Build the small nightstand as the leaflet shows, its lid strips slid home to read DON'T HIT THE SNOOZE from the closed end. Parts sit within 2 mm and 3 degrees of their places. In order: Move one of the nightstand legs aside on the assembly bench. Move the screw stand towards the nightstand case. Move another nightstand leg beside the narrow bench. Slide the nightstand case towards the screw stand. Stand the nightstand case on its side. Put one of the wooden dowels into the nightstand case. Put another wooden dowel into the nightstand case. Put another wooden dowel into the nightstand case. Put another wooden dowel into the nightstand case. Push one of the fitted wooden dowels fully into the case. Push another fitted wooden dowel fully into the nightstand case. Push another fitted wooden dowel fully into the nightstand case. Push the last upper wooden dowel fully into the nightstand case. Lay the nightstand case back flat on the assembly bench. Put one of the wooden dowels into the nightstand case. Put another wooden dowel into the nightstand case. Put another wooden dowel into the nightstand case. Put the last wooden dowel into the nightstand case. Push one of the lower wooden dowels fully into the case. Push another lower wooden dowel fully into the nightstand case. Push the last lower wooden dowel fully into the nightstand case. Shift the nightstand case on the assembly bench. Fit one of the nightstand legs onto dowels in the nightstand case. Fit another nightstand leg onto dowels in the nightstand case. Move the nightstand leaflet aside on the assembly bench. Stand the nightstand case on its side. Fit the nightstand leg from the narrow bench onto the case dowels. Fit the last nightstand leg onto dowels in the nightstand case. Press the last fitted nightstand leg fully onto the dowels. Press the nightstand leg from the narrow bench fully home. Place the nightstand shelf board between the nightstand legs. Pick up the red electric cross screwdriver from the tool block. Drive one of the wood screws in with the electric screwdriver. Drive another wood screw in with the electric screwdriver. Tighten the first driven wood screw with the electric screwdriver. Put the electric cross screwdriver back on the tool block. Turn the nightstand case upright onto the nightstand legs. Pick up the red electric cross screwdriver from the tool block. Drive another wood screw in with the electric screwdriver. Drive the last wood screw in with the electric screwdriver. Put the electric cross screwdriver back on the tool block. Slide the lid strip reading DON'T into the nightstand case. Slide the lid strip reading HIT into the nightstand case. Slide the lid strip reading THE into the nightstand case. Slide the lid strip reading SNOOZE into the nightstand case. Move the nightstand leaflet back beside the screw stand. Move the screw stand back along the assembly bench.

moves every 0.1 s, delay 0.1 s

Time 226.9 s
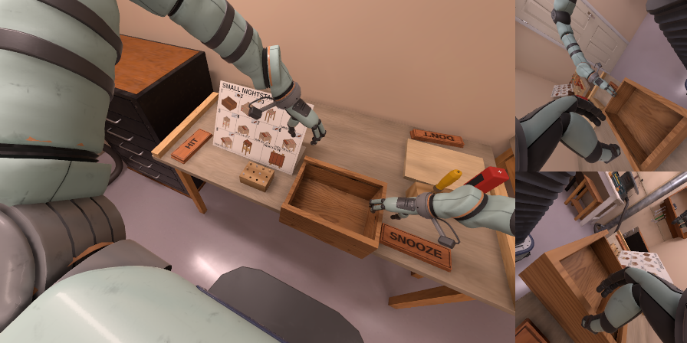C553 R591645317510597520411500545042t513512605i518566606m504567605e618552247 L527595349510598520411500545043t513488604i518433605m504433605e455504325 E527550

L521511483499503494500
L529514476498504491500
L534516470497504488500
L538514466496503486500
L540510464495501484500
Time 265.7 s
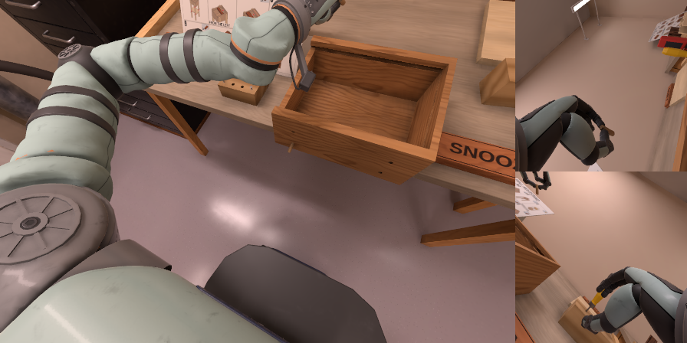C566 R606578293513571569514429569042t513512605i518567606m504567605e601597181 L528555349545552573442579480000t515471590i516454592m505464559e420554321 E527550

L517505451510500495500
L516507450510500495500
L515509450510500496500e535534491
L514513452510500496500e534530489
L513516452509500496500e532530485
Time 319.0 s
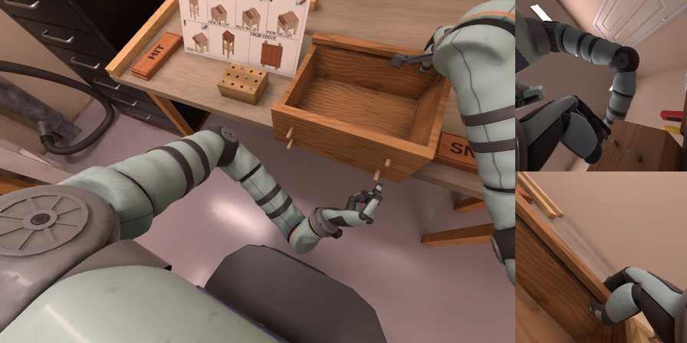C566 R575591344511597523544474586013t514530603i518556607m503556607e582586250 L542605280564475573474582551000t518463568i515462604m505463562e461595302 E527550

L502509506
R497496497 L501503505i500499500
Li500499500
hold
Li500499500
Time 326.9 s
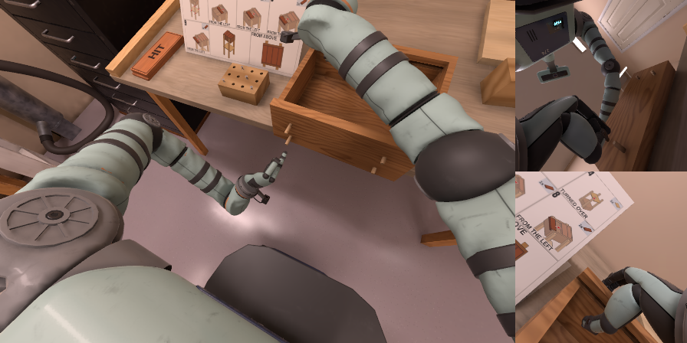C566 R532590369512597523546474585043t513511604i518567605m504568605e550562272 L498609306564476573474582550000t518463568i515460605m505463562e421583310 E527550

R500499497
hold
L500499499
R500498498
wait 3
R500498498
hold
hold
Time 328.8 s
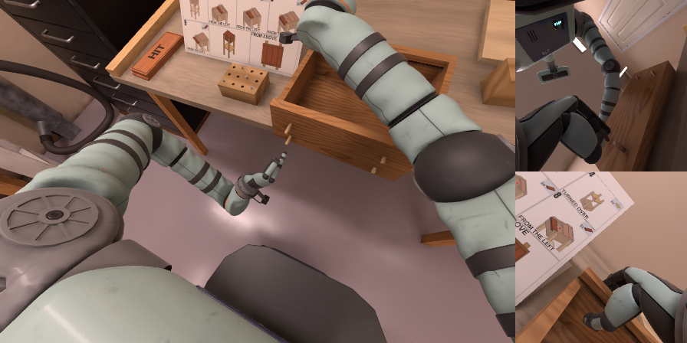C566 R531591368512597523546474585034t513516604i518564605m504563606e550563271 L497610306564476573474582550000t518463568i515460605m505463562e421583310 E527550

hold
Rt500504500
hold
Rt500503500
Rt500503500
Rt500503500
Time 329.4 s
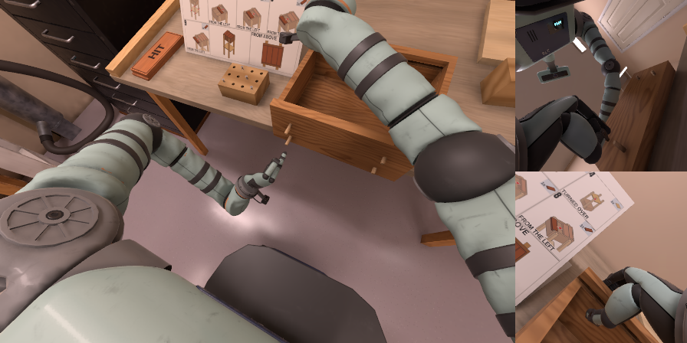C566 R531591368512597523546474585029t513522604i518565605m504565606e550563271 L497610306564476573474582550000t518463568i515460605m505463562e421583310 E527550

Rt500503500
hold
Rt500502500
Rt499502500
Rt499503500
hold
Rt500503500
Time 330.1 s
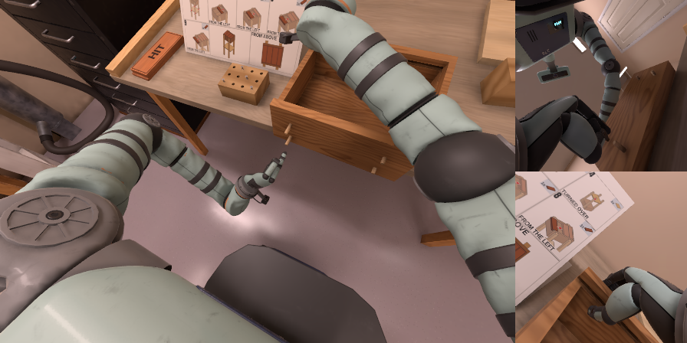C566 R531591368512597523546474585024t512528604i518565605m504565606e550563271 L497610306564476573474582550000t518463568i515460605m505463562e421583310 E527550

Rt500503500
Rt500503500
Rt500503500
Rt500503500
Rt500503500
Rt500503500
Rt501513494i499490498m500494498
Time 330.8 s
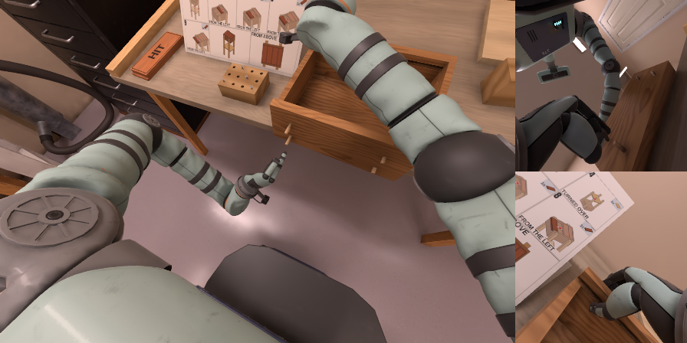C566 R531591368512597523546474585019t513533605i518565605m504565606e550563271 L497610306564476573474582550000t518463568i515460605m505463562e421583310 E527550

Rt504527485i499479495m500489497
Rt506536475i499472490m500484495
Rt506534476
Ri500473490
Rt506533477
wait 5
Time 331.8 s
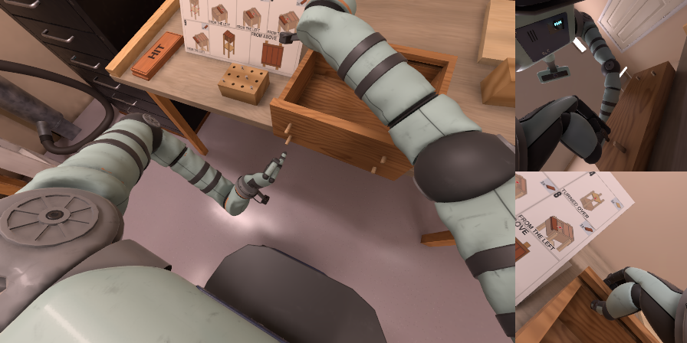C566 R531591368512597523546474585014t513536603i519562605m504563605e550563271 L497610306564476573474582550000t518463568i515460605m505463562e421583310 E527550

R500497497
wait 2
L501498503
L502498511
L504498515
L505498513
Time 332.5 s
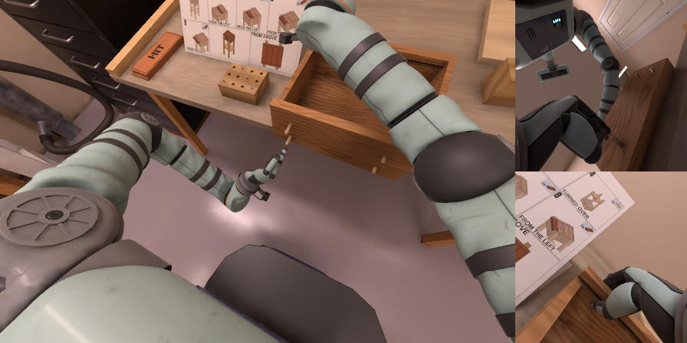C566 R531591368512597523546474585014t513536603i519562605m504563605e550563271 L498610310564476573474582551000t518463568i515460605m505463562e421582311 E527550

L506498510
L506498511
Rt504532479i498472490m500484495 L507498512
L507498512i500501500
Rt504530480i497470489m500482494 L507498512
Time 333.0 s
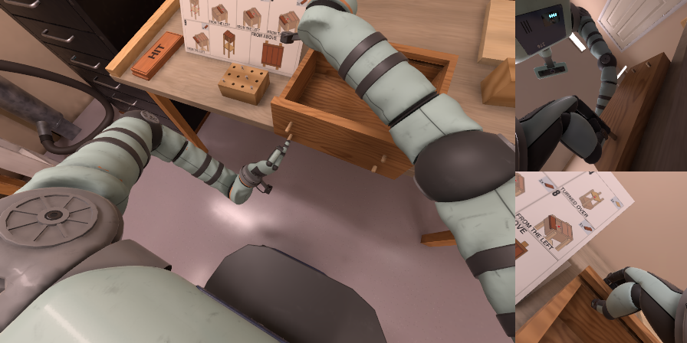C566 R532591368512597523547474585013t514538602i521565605m504565606e550562271 L500610314564475572475582551000t518463568i514459605m505463562e421582311 E527550

Rt505531478i496470490m500483494 L508497513i500502499
R496497496 L508497513
L508497513
L508498513i500501500
L508498512i500501500
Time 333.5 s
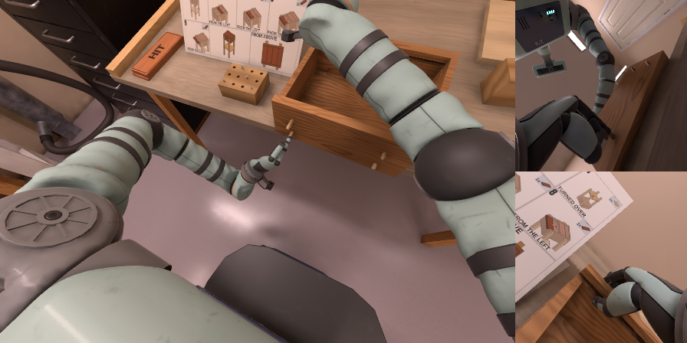C566 R533590369513597523547474584013t515542601i522568605m505568606e550562272 L501610317565475572475582551000t518463568i515461604m505463562e422582312 E527550

Li500501500
Rt503525480 L507497510i500501500
L506497510
L506497511
R493499493
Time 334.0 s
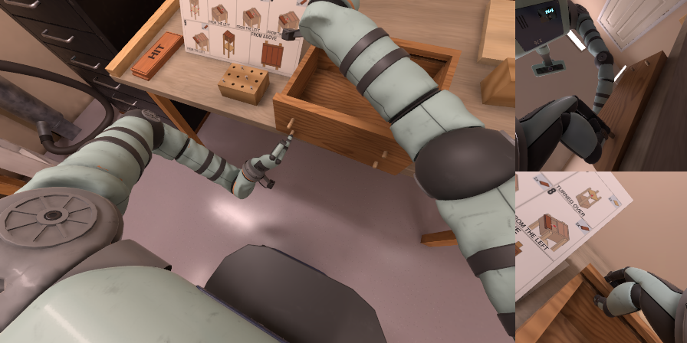C566 R533590369513597523547474584013t515545600i522571605m505571606e549561272 L502610318565475572475582551000t518463568i514459605m505463562e422582311 E527550

Li500503499
Rt503523483i495464490
hold
hold
L506497509i501504499
L507497510
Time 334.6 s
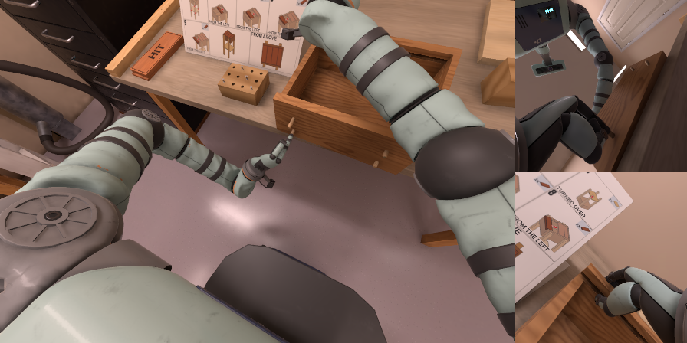C566 R533590369512597522547474585013t514547599i519573605m504572606e549561272 L502610318565475572475582551000t518463568i514458605m505463562e422582311 E527550

L507497511
Li500505498
Rt504518485 L506497511
L506496512
hold
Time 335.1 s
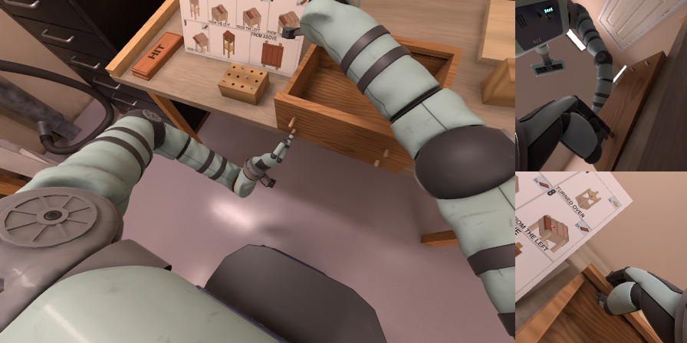C566 R533590369512597522547475585011t514550597i519574605m504574606e549561272 L502610319565475572475582551000t518463568i514458605m505463562e423582311 E527550

L506497512i501504499
hold
Li501506498
hold
L506496511i501507497
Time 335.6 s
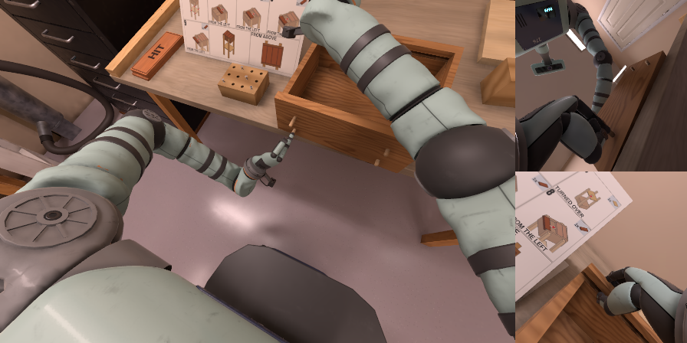C566 R533589369512597522547475585011t514550597i519575604m504574606e549560272 L503610319565475572475582551000t518463568i514458605m505463562e423582311 E527550

hold
Li501507497
Li501509496
R491502490 L501497504i501509497
R489502486 L494497490
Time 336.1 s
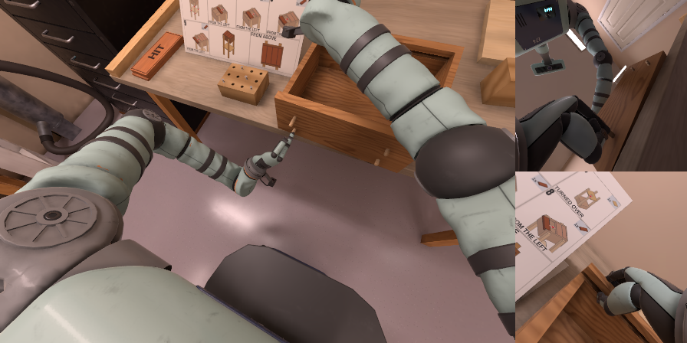C566 R533589369512597522547475585011t514551596i519575604m504575606e549560272 L503610319565475572475582551000t518463568i514458605m505463562e423582312 E527550

R489502483 L488496476i502510496
R491500483 L483494463i501508497e491501496
R495498485 L486484464i501506498e493495500
R498498488t505522484i497467491m499478494 L496469479i499497501e495484507
R499498490 L503468493e498481510
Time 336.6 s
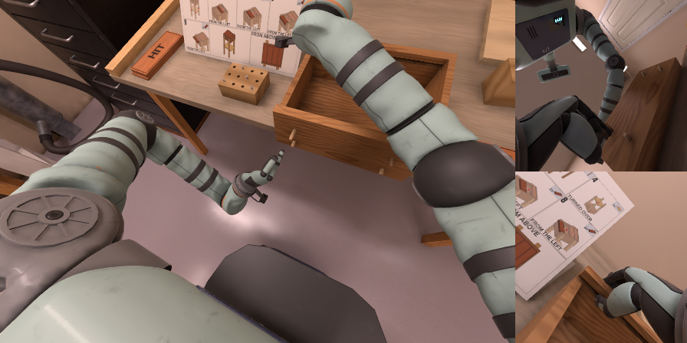C566 R529590364511597522546475585011t513546599i519569605m505570607e551566270 L496605305564476573474583550000t518463568i515464603m505463562e419581310 E527550

R499498491 L505478502
L504489504
R500498494 L502494501i500499501
hold
Li500498501
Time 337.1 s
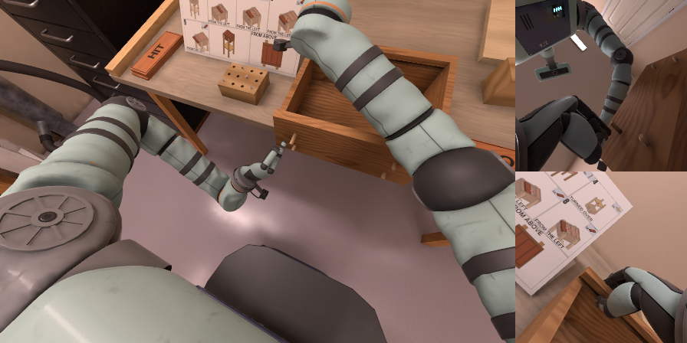C566 R528590362511597522546475585011t512545599i517569605m503570607e552568269 L498597306564476573474582550000t518463568i515462604m505463562e418574314 E527550

Li499497501
Rt507523483 L501499499
R501499498
hold
hold
Rt508524482m500480494
R502500498
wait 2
R501500498
hold
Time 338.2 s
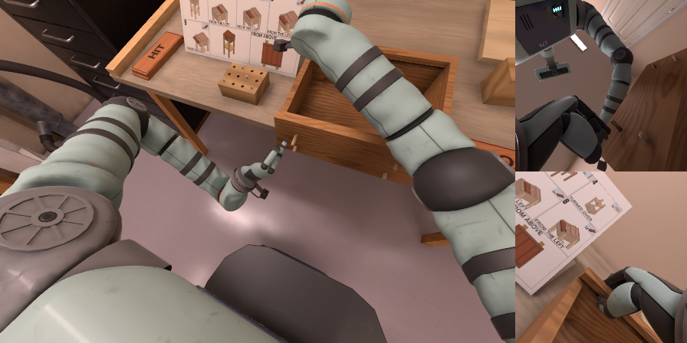C566 R528590362511597522546475585011t511545599i516568605m503569607e552568270 L498597307564476573474582550000t518463568i514460605m505463562e418574314 E527550

hold
L503499495
L507499487
L509499489
L508498500
L508498507
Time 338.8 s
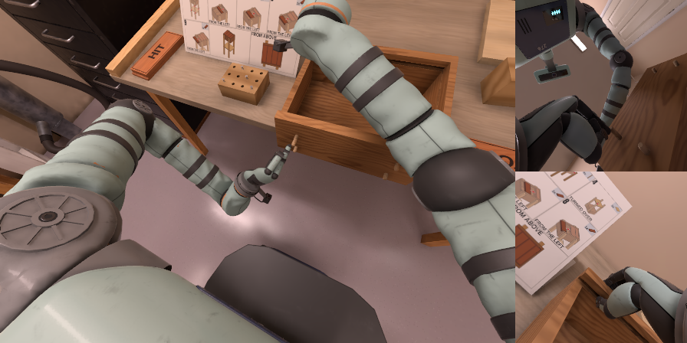C566 R528590362511597522546475585011t510545599i516568605m502569607e552568270 L501597303564475573474582550000t518463568i515460604m505463562e421576314 E527550

L508499510
L508499512
L509498512
L506498509
Rt510525481i501469491 L506498510i500498501
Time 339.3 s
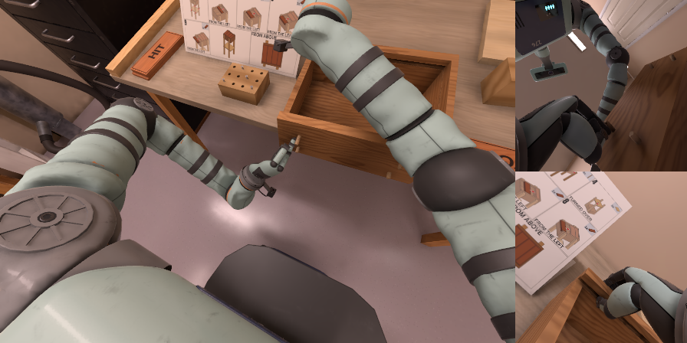C566 R528590362511597522546475585011t510545599i516568605m502569607e552568270 L503597308564475573474582551000t518463568i515461604m505463562e421576315 E527550

L507498512
L509498515
Rt506522484i498466489m501477492 L509497515i500498501
hold
hold
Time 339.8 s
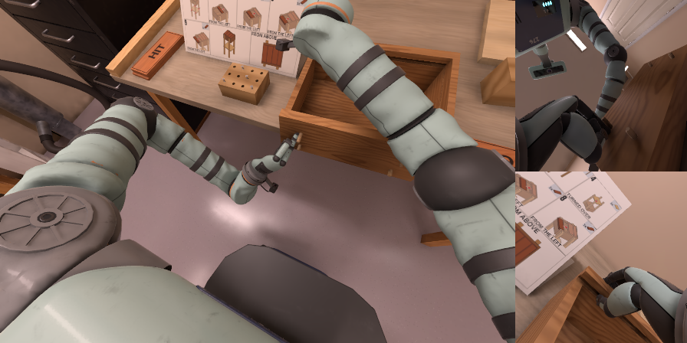C566 R530590363512597522547475585011t512547598i520570605m504572607e552568270 L505597311564475572475582551000t518463568i515460605m505463562e422576315 E527550

L507497511i499498501
L507496511
L508496511
Li500499500
L507496511
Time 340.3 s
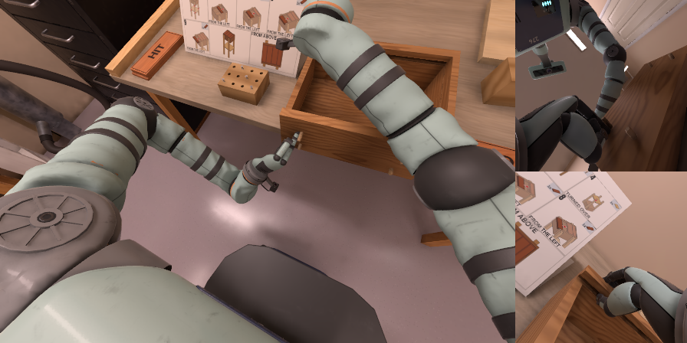C566 R530590363512597522547475584011t513548598i521571605m505573607e552568270 L505598311564475572475582551000t518463568i514459605m505463562e422576314 E527550

Li499500500
R495498493 Li500502499
hold
L502496502i500501500
L495496488i499498501
L488496474i500499501
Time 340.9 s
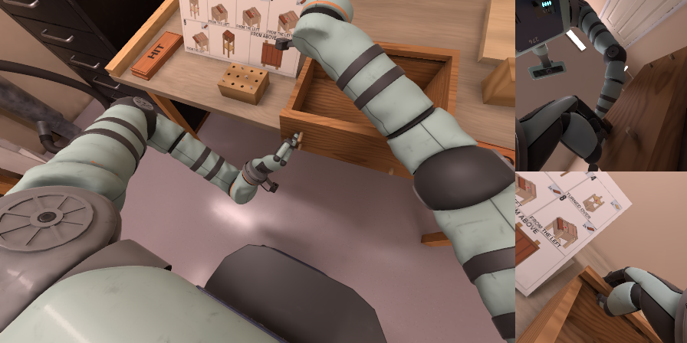C566 R529590362512597522547475585011t513548598i521571605m505572607e552568269 L504597310564475573474582551000t518463568i514459605m505463562e421576314 E527550

L482498463i500501500e494506495
Ri496467490m499477493 L487498473i500502499
L499498495
L505499506
L504499505
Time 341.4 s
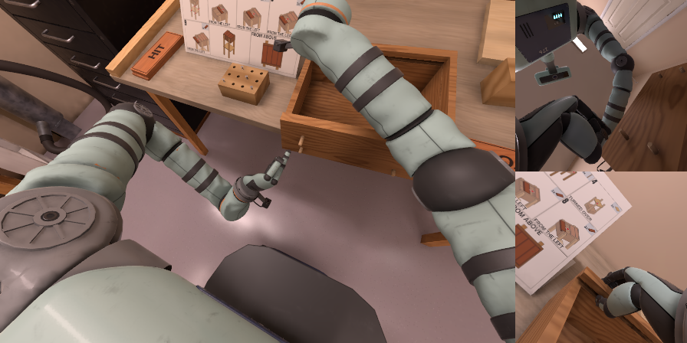C566 R528590362511597522546475585011t512546599i521568606m506570607e552568270 L500597301564476573474582550000t518463568i515462604m505463562e420577313 E527550

L501498501i500499500
L500498499
Li500499500
Rt506523482m498479493 Li500499500
hold
Li500499500
hold
Li500499500
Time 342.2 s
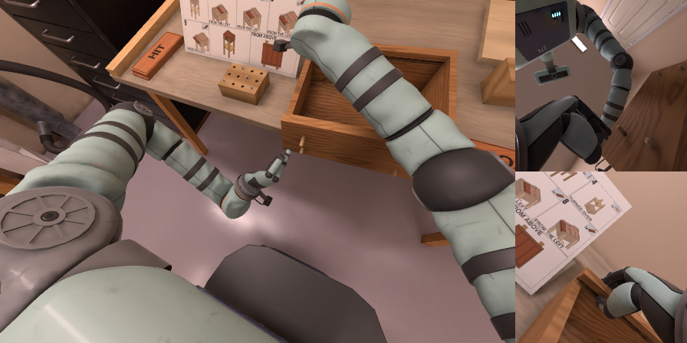C566 R528590362511597522546475585011t512545599i521567606m504570607e552568270 L500597302564476573474582550000t518463568i515463604m505463562e420577313 E527550

hold
hold
L505498499i500499500
L514498499
L517499502
L512499506
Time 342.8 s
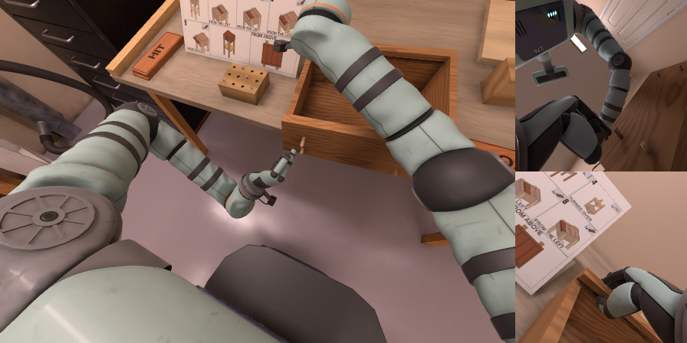C566 R528590362511597522546475585011t512545599i521567606m504570607e552569270 L504597302564475573474582550000t518463568i515463603m505463562e422578314 E527550

L507498509
L506498510
L506498510i499496502
L507498511i499495502
Rt508525482i496470491 L507498512
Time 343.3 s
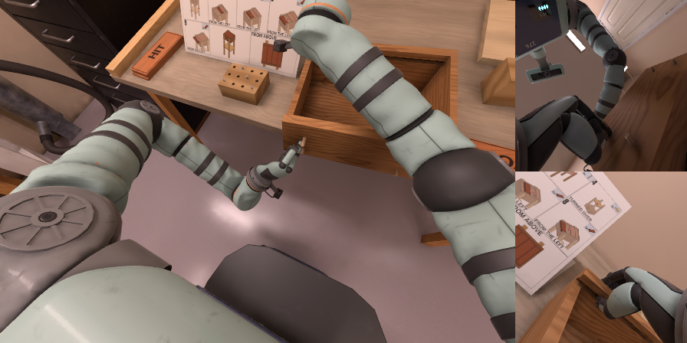C566 R528590362512597522546475585010t512545599i521567606m504570607e552568270 L508597307564475573474582551000t518464568i515465603m505463562e424578314 E527550

L508497514i498494502
L509497515i498493502
R497499496501500500500t506521485i496466490m500476493 L509497514
L508496513i498493502
Li498493502
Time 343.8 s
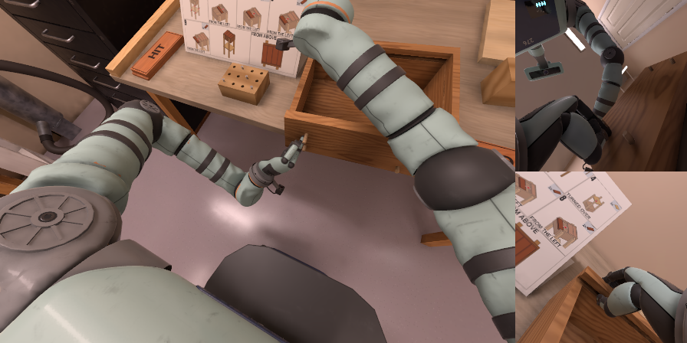C566 R530590363512597522547475585010t512548598i522570606m505573607e552568270 L509598309564476572475583550000t518464568i515464603m505463562e424578314 E527550

L507495511i498492503
L507495511
Li498491503
hold
L507496511i498490503
Li497488503
L507495511i497488503
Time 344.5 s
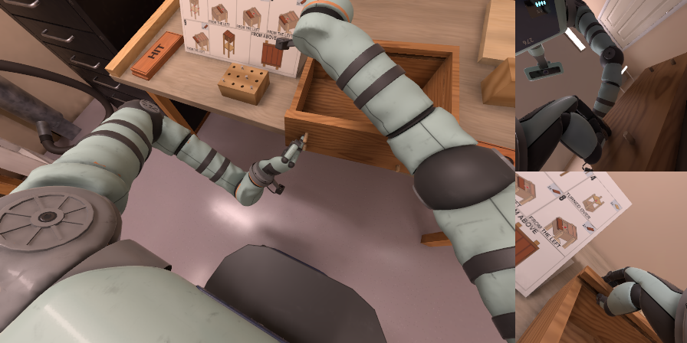C566 R529590363512597522547475585011t513549598i523571605m506573607e552567270 L509598309564476572475583550000t518463568i515463603m505463562e424578314 E527550

hold
Li498489503
L503494503
L496494489
R497499493 L489495475i497487503
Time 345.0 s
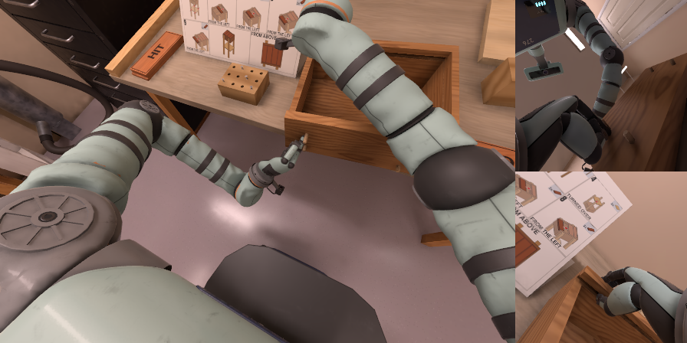C566 R529590362512597522547475585011t513548598i523570606m506573607e552567269 L508598309564476573474582550000t518463568i515463604m505463562e424578314 E527550

L484497465e495506495
Rt506522483i494468490m498477493 L488499474i498493502e498505497
L499499495i500503499
L505499506i501506498
L503498505i501505499
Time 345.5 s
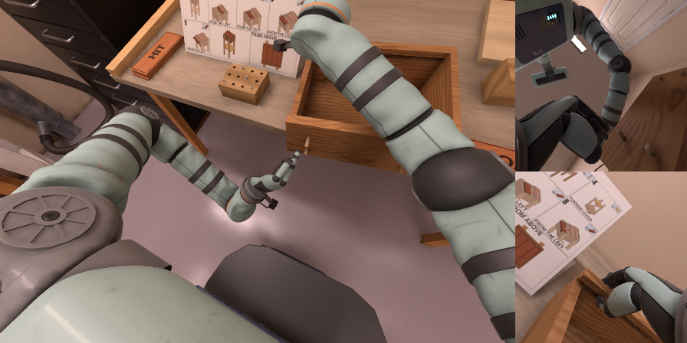C566 R528590362511597522546475585011t511545599i521567606m505570607e552568270 L505597300564476573474582550000t518463568i514457605m505463562e422580313 E527550

Li501504499
hold
Li500501500
hold
hold
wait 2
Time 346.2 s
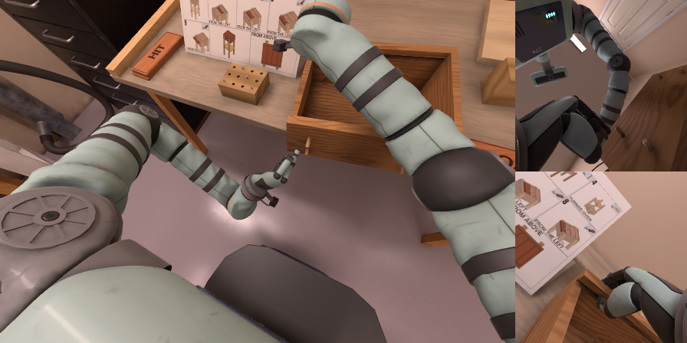C566 R528590362511597522546475585010t510545599i520567606m504570607e552568270 L504597301564476573474582550000t518463568i515460605m505463562e422579313 E527550

L504499499
L510499499
L512498502
L510498506
L507498509
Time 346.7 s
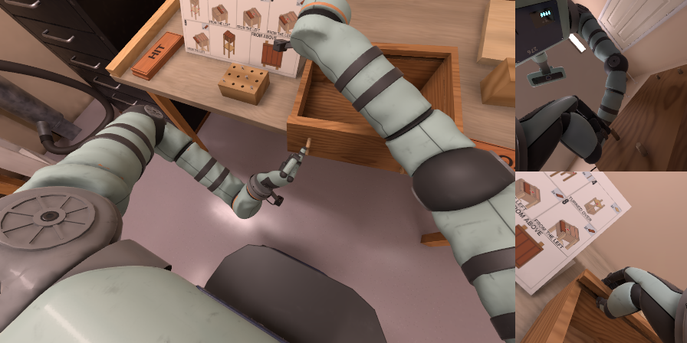C566 R528590362512597522547475585010t510545599i520567606m504570607e552568270 L508597302564475573474582551000t518463568i514460605m505463562e425580313 E527550

L508498512
L508498513
L508498513
L508497514
L508497514
